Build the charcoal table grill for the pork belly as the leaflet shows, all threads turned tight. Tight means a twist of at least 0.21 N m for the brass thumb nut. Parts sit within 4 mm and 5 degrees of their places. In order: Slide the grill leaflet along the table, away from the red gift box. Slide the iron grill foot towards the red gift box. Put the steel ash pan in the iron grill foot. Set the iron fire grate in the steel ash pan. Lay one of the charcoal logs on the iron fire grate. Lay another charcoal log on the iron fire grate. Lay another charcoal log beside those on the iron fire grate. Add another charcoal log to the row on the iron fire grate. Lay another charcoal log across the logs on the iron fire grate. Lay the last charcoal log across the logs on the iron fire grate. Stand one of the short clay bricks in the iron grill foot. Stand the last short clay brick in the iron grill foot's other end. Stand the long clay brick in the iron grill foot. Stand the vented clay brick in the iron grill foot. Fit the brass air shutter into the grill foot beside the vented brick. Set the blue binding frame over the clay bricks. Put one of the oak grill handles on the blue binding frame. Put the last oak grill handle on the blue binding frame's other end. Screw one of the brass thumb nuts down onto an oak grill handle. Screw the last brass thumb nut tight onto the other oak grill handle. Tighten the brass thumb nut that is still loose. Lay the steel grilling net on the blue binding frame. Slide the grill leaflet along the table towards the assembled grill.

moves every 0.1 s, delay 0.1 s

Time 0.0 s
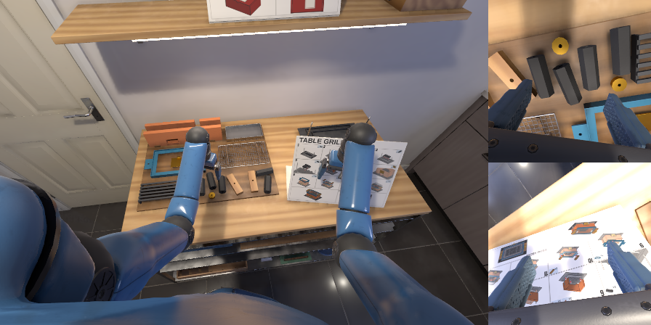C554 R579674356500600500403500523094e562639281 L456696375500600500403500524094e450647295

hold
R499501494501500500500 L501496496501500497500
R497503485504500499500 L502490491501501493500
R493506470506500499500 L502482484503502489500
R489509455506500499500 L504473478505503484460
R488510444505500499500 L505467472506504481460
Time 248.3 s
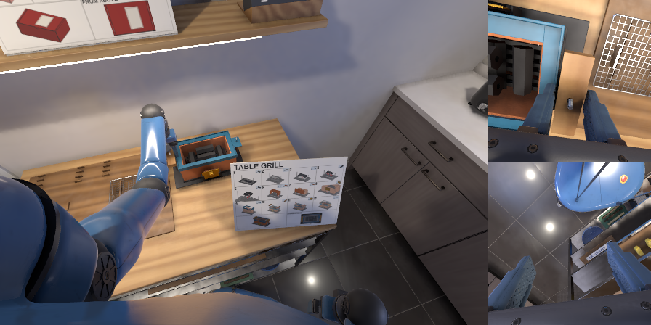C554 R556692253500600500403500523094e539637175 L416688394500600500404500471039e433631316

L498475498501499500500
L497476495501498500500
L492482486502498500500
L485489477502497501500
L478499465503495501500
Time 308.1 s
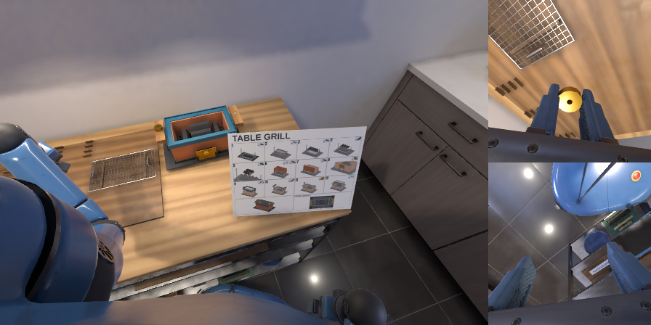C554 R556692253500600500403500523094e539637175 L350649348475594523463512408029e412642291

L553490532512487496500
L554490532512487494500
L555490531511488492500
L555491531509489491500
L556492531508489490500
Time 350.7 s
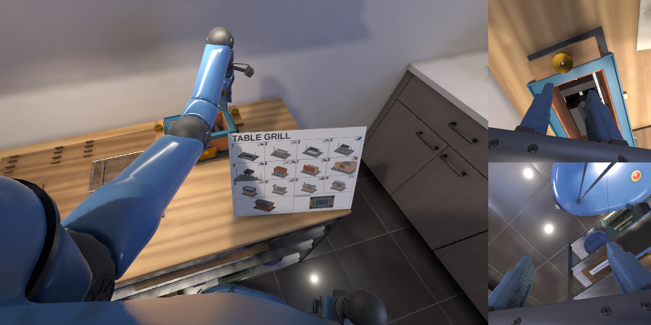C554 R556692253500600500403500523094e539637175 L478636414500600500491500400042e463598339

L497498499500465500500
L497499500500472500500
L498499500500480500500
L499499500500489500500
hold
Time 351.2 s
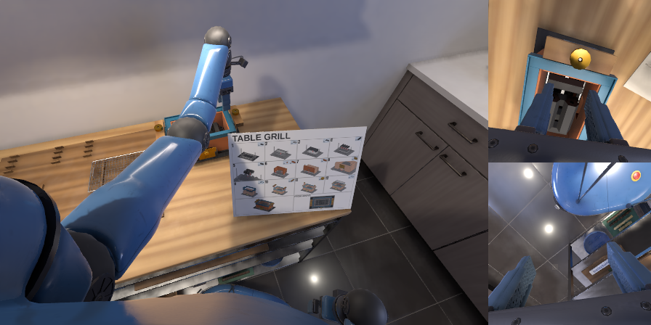C554 R556692253500600500403500523094e539637175 L477636414500600500543500410042e462599338

hold
hold
B498504500
B494510500
B489517500
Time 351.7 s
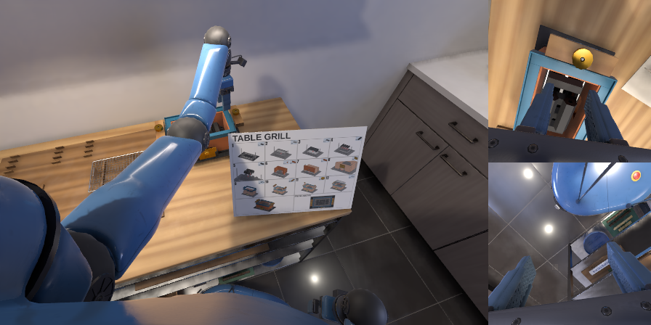C554 R556692253499600500403499523094e537636175 L476636414500600500544500410042e461599338

B485524501
B482530501
R498499499 B479535501
B477538501
B476540501
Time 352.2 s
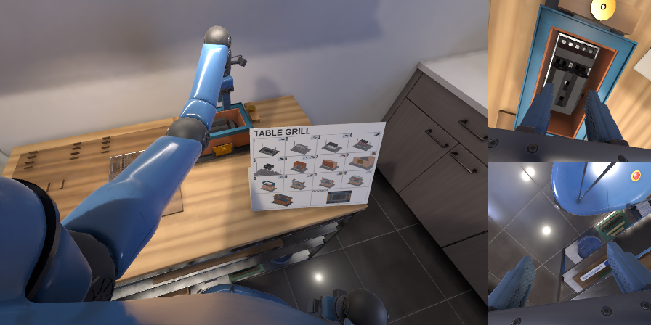C554 R556692253500600500403500523094e539637175 L477636414500600500544500410042e462599338

B475541501
B474542501
B475541501
B477538501
B479534501
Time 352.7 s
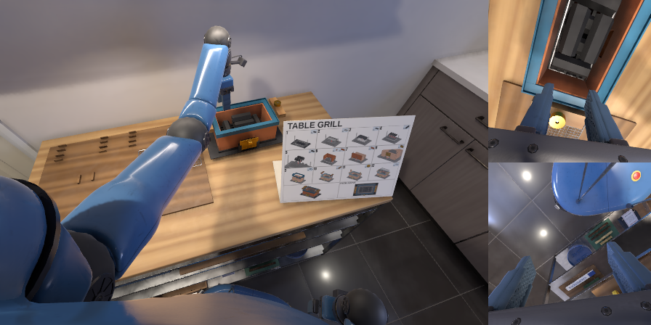C554 R557692254500600500403500523094e540637176 L477636414501600500544500410042e463599339

B482530500
L503500500 B485525500
B489519500
B493512501
hold
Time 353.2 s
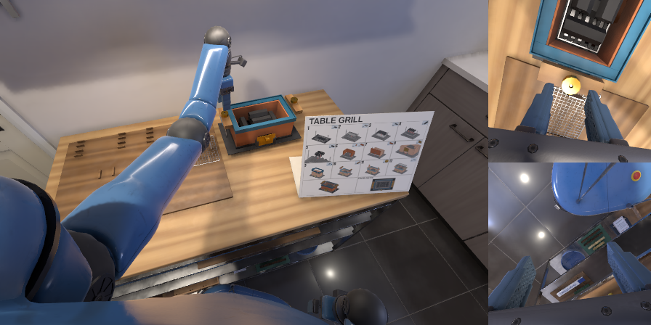C554 R557692254500600500403500523094e540637176 L477636414501600500544500410042e463599339

hold
hold
hold
hold
hold
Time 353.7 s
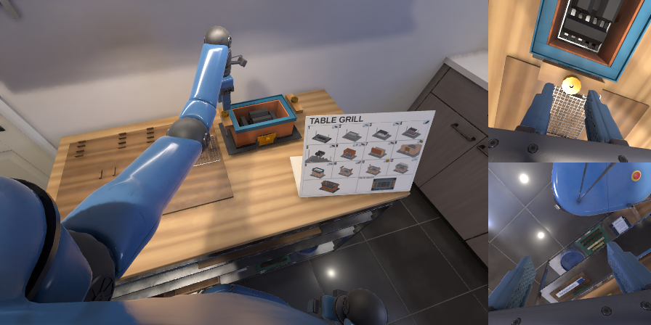C554 R556692253500600500403500523094e538637175 L477636414500600500544500410042e462599338

hold
hold
hold
hold
L502505499
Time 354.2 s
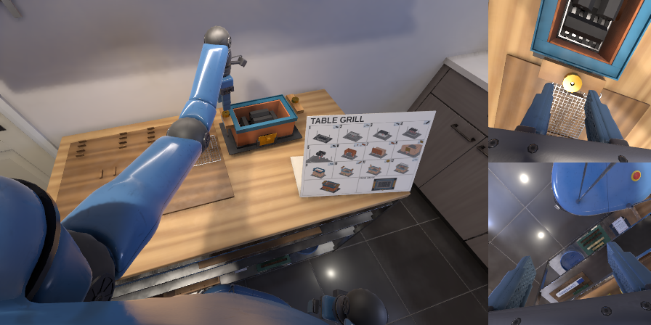C554 R556692253500600500403500523094e538637175 L477636414500600500544500410042e462599338

L503510498
L503512498
L502511499
L502507500
L501502500
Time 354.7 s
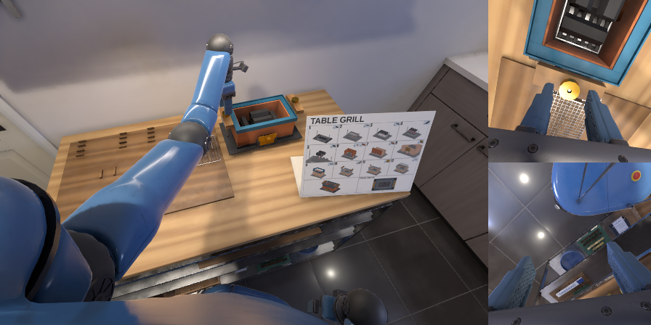C554 R556692253500600500403500523094e539637175 L478641413500600500544500410042e463601337

L500499500500500501500
hold
hold
L499504500500499499500
L498509499
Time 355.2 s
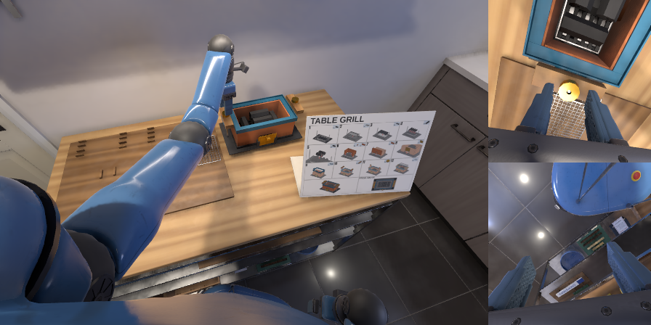C554 R556692253500600500403500523094e539637175 L478642414500600500545500410042e463601337

L498511499
L499511500
L500510500
L500508500
hold
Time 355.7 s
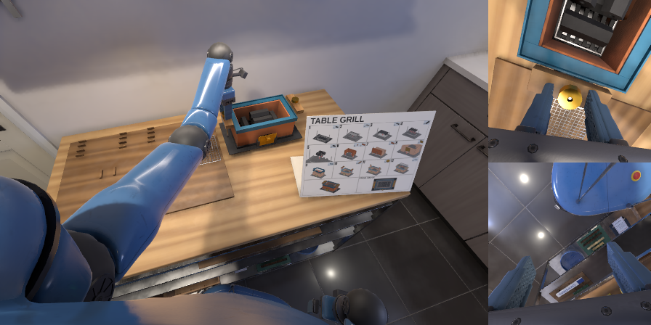C554 R556692253500600500403500523094e539637175 L478647413500600500545500411042e462603336

L500501499
L500499499500500500474
hold
hold
hold
hold
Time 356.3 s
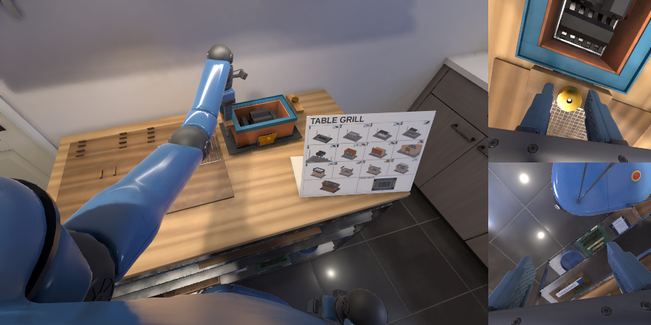C554 R556692253500600500403500523094e539637175 L478647413500600500545500411037e462604336

L500500500
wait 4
L500501500
hold
hold
L501501500500521500500
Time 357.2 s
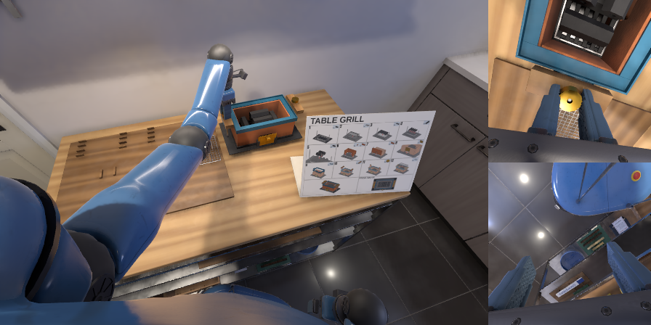C554 R556692253500600500403500523094e539637176 L478647413500600500545500411027e462603337

L501501500500542500500
L501501500500549500500
L500501500500550500500
L500501500500550500500
L501501500500550500500
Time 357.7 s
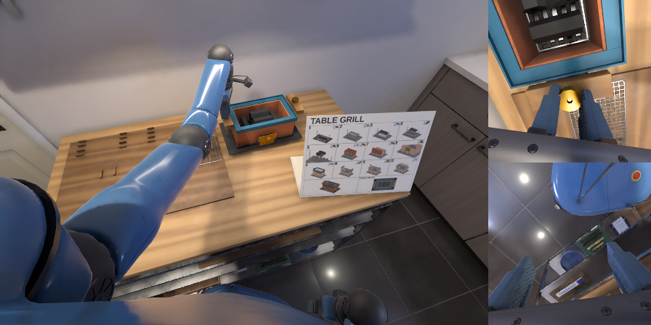C554 R556692253500600500403500523094e539637175 L478647414500600500470500405027e462603337

L501501499500550500500
L501501499500550499500
L500501499500550499500
L500501499500550499500
L500501499500550499500
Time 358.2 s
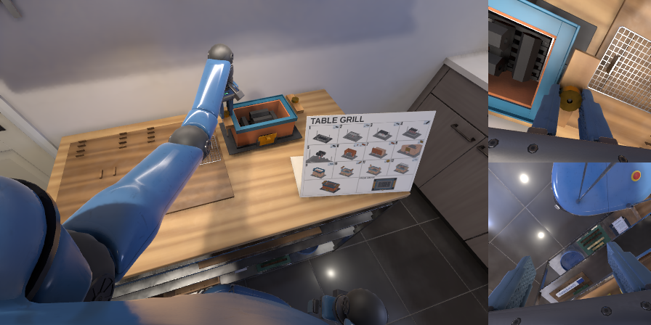C554 R556692253500600500403500523094e539637175 L478647413500600500405500468027e462603336

L500501499500550499500
L500501499500550499500
L500500499500550499500
L500500499500550499500
L500500499500549500500
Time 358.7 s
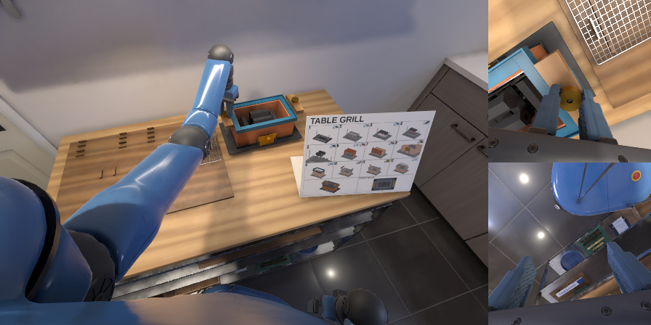C554 R556692253500600500403500523094e539637175 L478647413500600500418500558027e462604336

L500500499499543500500
L499500499499537500500
L499500499500534500500
L499500499500533500500
L499500499500533500500
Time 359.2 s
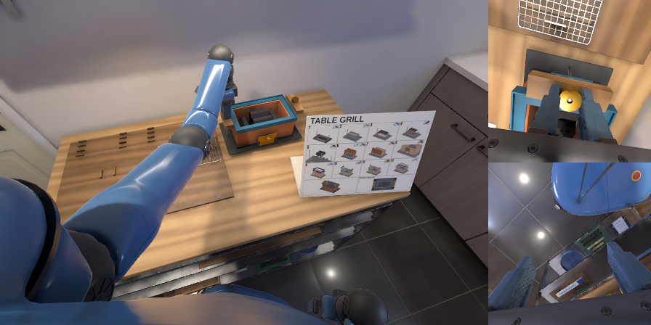C554 R556692253500600500403500523094e539637175 L478648413500600500473500596027e462604336

L499500500500531500500
L499500500500520500500
hold
hold
L499500500499502500515
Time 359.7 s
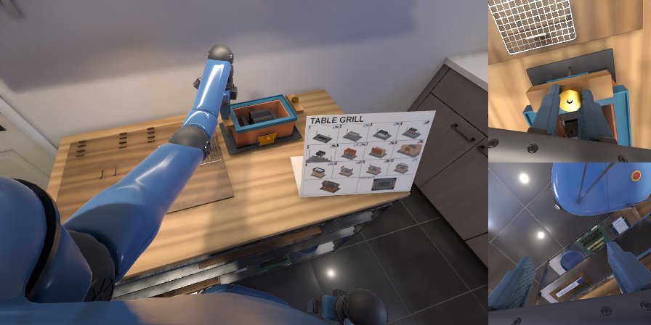C554 R556692253500600500403500523094e539637175 L478648413500600500513500599027e462604336

hold
L499500500500501500500
hold
hold
hold
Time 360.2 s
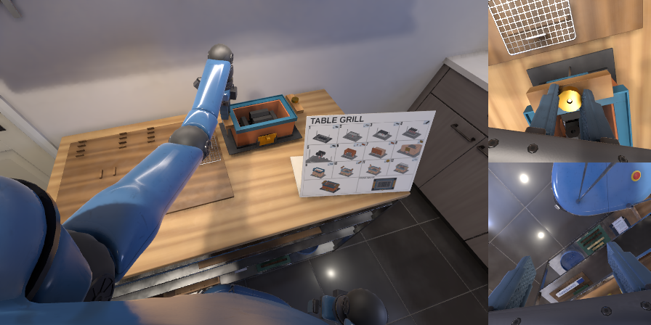C554 R556692253500600500403500523094e539637175 L478648413500600500514500599042e462603336

L500498500
L501489499
L500479499500499500500
L497476498500494499500
L492480497500488498500
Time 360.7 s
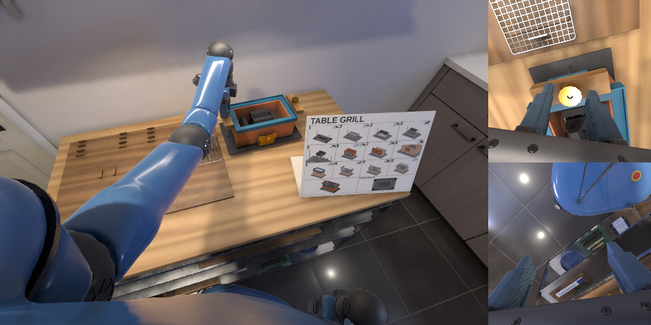C554 R556692253500600500403500523094e539637175 L477642413500600500513500599042e462602337

L484488498502482497500
L475496499505477496487
L467505496507472494500
L460511492506466493500
L455516486505462493500
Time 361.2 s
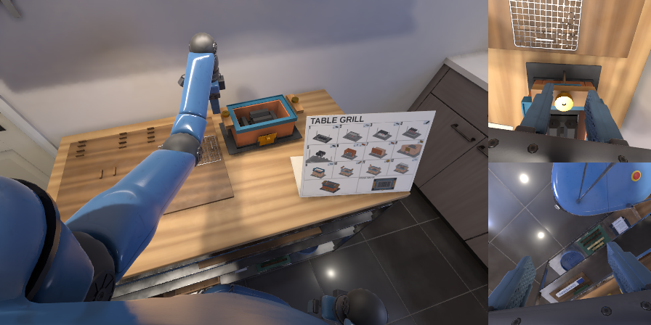C554 R556692253500600500403500523094e539637175 L465639411507599510470493595037e452614331

L453518481503461493500
L451521476502460493500
L451523473501460494500
L452525469499461496500
L454525468498462497500
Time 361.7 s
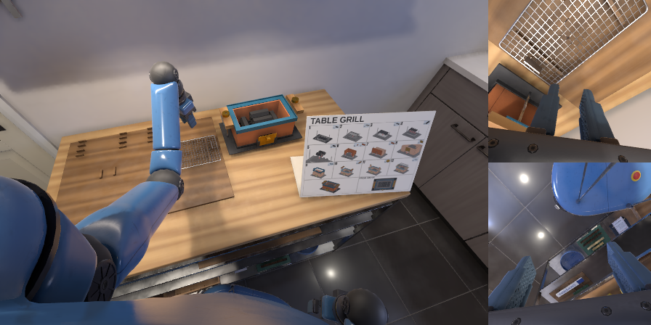C554 R556692253500600500403500523094e539637175 L438650399508598521412497548029e440633315

L459524472499465497500
L463522478500468499500
L467521483502471500500
L472521487503474500500
L482519492502482501500
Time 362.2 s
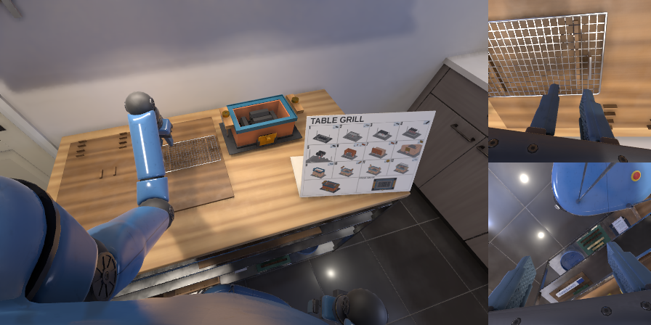C554 R556692253500600500403500523094e539637175 L417663386497597524401500488029e435642302

L491515496501490501500
L497509499500495501500
hold
L501500500500500500500
hold
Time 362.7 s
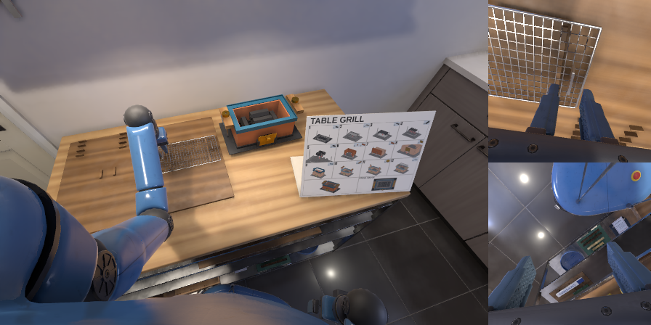C554 R556692253500600500403500523094e539637175 L414668384493597524404500473029e435644299

hold
L500501499
L501504498501500500500
L501505498501499500500
L500505499
L500505500
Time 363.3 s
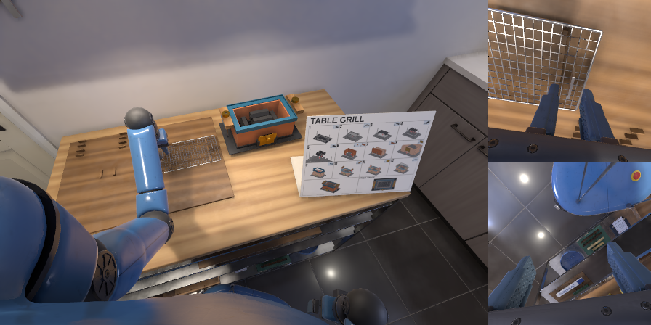C554 R556692253500600500403500523094e539637175 L414670384493597525404500473029e436645298

L500506500
L500505500
L500505500
L500505500
L500505500
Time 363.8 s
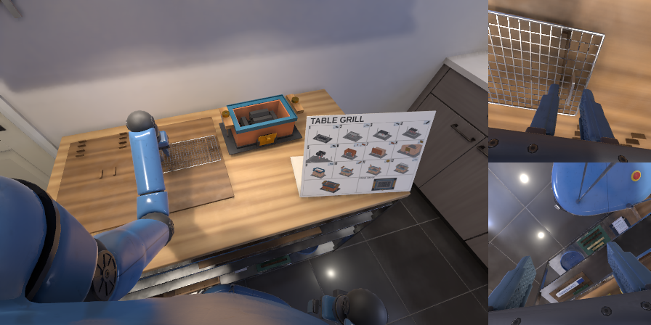C554 R556692253500600500403500523094e539637175 L414673384493597525404500473029e436645297

L500506500
L500506499
L500505499
L500504500
hold
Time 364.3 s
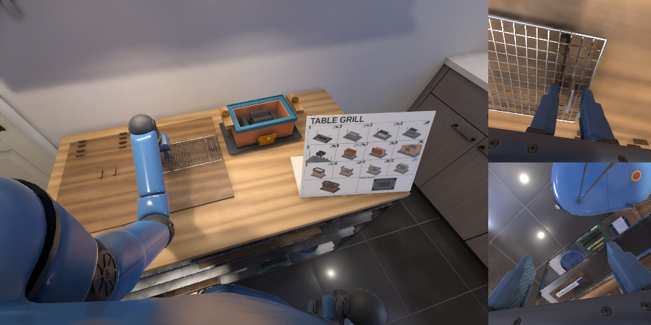C554 R556692253500600500403500523094e539637175 L414676384493597525404500473029e436646296

hold
hold
hold
L500500500500500500471
hold
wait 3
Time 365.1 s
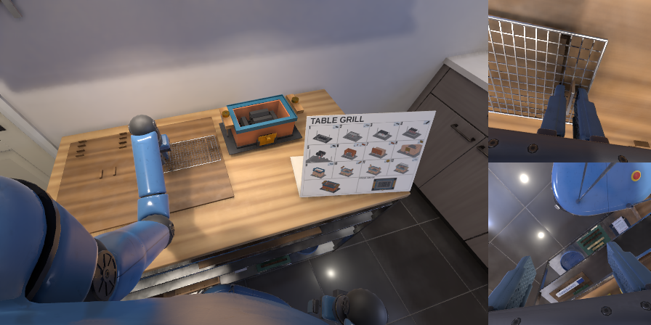C554 R556692253500600500403500523094e539637175 L414677384493597525404500473004e436646296

hold
L500497500
L500488500
L500476500
L500464500
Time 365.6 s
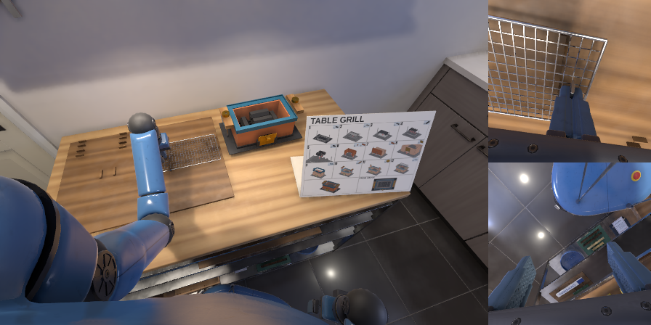C554 R556692253500600500403500523094e539637175 L414672384492597525404500473003e436645297

L500455500
L501457502501500500500
L501463505503500500500
L501462513506500501500
L502457521509500501500
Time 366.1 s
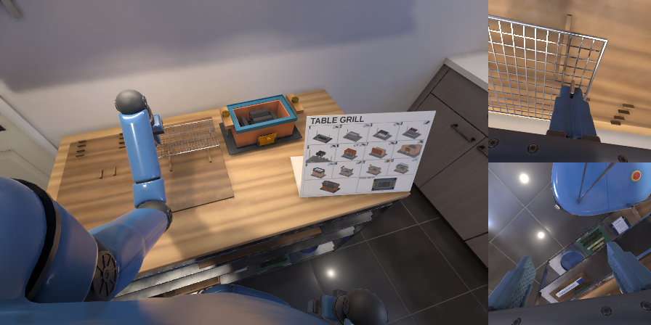C554 R556692253500600500403500523094e539637175 L414650387491595529404500473003e434640306

L507452525510500501500
L513451526511500502500
L521453527510500501500
L529456527508500500500
L536463525506501499500
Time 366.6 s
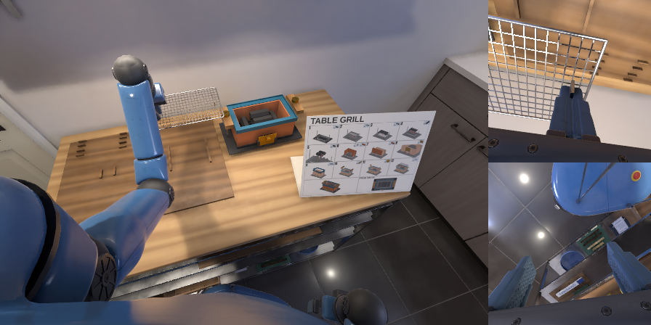C554 R556692253500600500403500523094e539637175 L423624401489588546404502473003e437629319

L542470523504501498500
L548478521
L552484518499501497500
L555490515497501497500
L555493513496501497500
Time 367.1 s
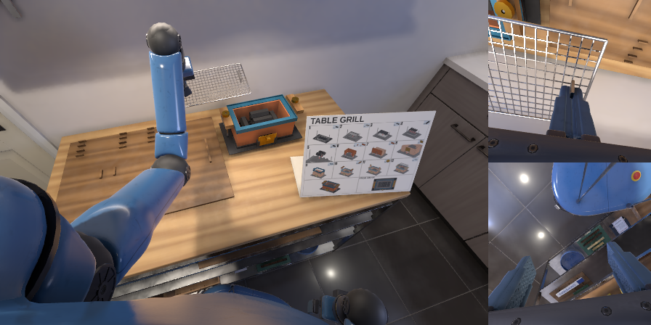C554 R556692253500600500403500523094e539637175 L449613412492588546404505474003e451618329

L556497511494500498500
L555501508493500498500
L551509503491500499500
L544516499490499499500
L533520496491499499500
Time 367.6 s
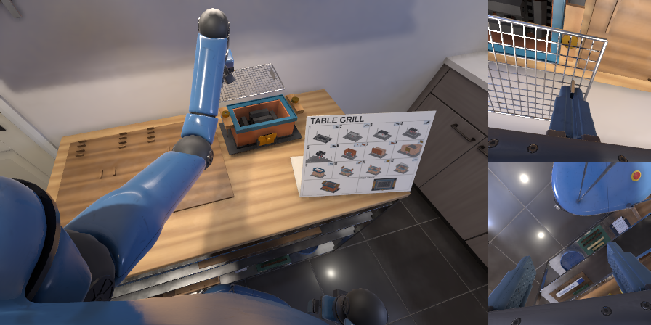C554 R556692253500600500403500523094e539637175 L478617416493595531404502472003e466607334

L523522496493499500500
L518527500496500500500
L517533505
L513539505
L509540504
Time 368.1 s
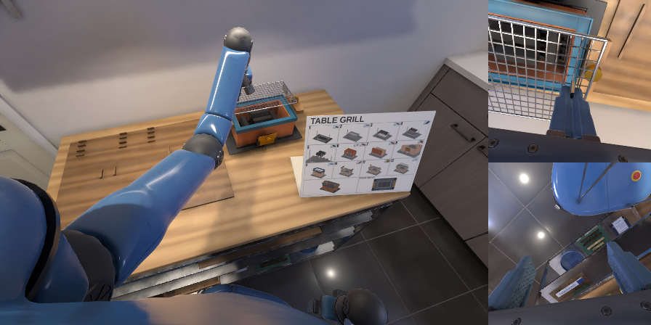C554 R556692253500600500403500523094e539637175 L488634416492597524404499471003e471608332

L504533502
L501523500
L500511499
hold
hold
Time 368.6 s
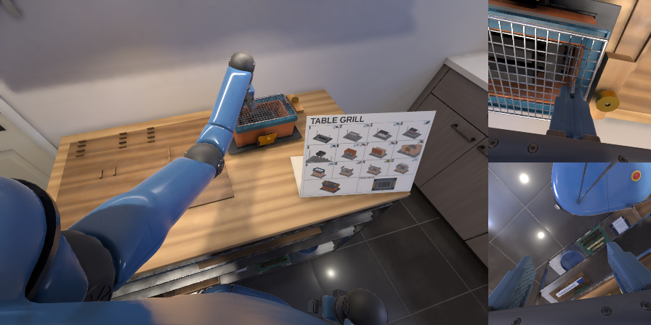C554 R556692253500600500403500523094e539637175 L490645417492597525404499472003e471612330

hold
L500499500
hold
L500501500500499498500
L499504502
L499506502501500498500
L500505501
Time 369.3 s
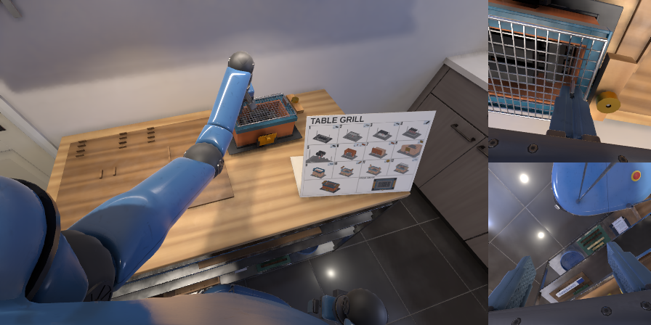C554 R556692253500600500403500523094e539637175 L489647418493597525404501471003e470612330

L500503500
hold
hold
hold
L500500500500500500500
hold
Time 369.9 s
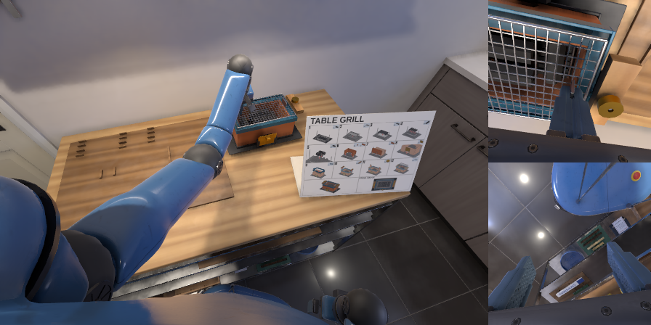C554 R556692253500600500403500523094e539637175 L489648418494597525404501471003e470612329

L500502499500500500500
L500504499
L500505499
L500504500
hold
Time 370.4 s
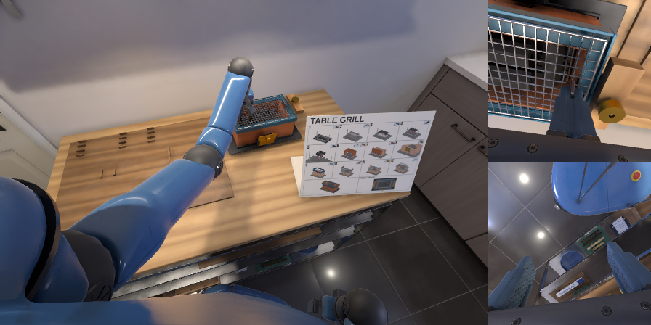C554 R556692253500600500403500523094e539637175 L489650418493597525404501471003e470613329

hold
L500501499500500500514
hold
hold
hold
L500499500
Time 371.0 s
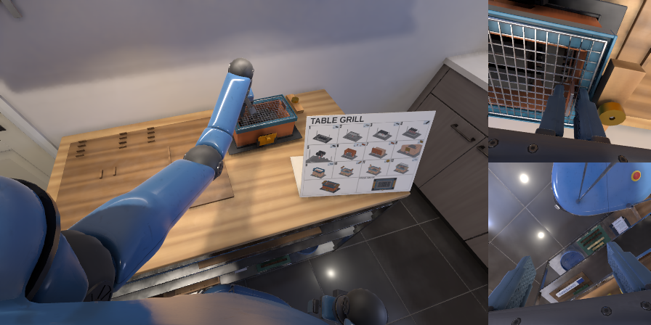C554 R556692253500600500403500523094e539637175 L489651418493597525404501471017e470613329

L500491500
L500480500
L503477497499504498500
L507481493499509495500
L513489487499514492500
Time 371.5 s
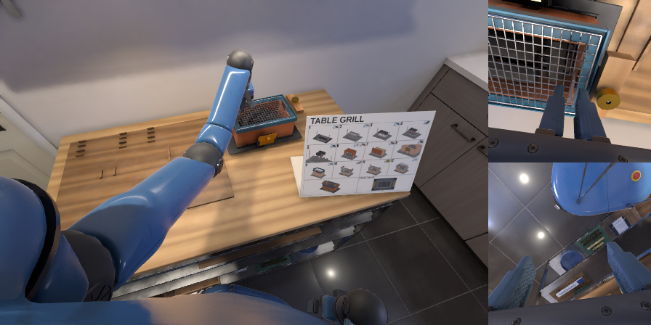C554 R556692253500600500403500523094e539637175 L491642416498597525403504477017e469612330

L519496479499519489519
L524500474500523487500
L526501473501524485500
L526502472501523484500
L526503472502522484500
